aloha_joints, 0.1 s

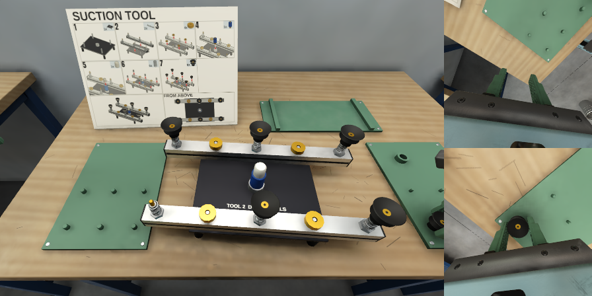R joints 111 93 -87 129 -93 86 -27, 348 -428 883, 0 0 -100, 90 -44 0, 37. L joints 121 75 -73 116 100 -108 -25, 418 389 1017, 0 0 -100, -93 -37 0, 46. Torso joints 383. Base. Head 0 50. Camera 200 0 1281, 65 0 -76, 0 -100 0
[2.117, 1.301, -1.267, 2.022, 1.739, -1.878, -0.440, 0.42, 1.934, 1.616, -1.515, 2.248, -1.616, 1.503, -0.479, 0.34, 0.383, 0.000, 0.000, 0.000, -0.001, 0.869]

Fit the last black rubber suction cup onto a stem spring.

[2.117, 1.302, -1.267, 2.023, 1.739, -1.877, -0.440, 0.42, 1.950, 1.619, -1.489, 2.252, -1.590, 1.536, -0.479, 0.33, 0.383, 0.000, 0.000, 0.000, -0.001, 0.870]
